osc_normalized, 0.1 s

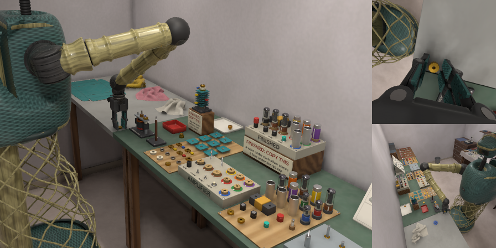R 454 30 23, -1 0 -100, 100 -1 -1, 32. Base. Camera -321 -1737 819, 52 77 -38, 83 -55 2

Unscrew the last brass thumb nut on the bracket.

[0.000, -0.001, 0.079, 0.000, 0.000, 0.000, 0.43, 0.000, 0.000, 0.000]
